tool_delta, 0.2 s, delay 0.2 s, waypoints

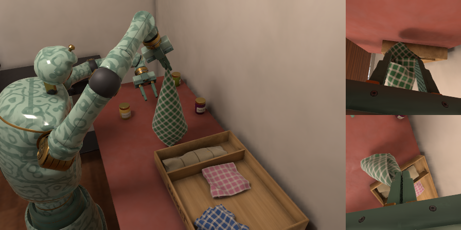R -22 529 1021, 42 90 14, 89 -44 15, 2. L -114 768 1178, 34 57 -75, 93 -10 35, 44. Base. Camera 906, 0 60 80, 100 1 0

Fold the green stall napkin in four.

R500501500500501501499 L500500500500500500500 B500500500
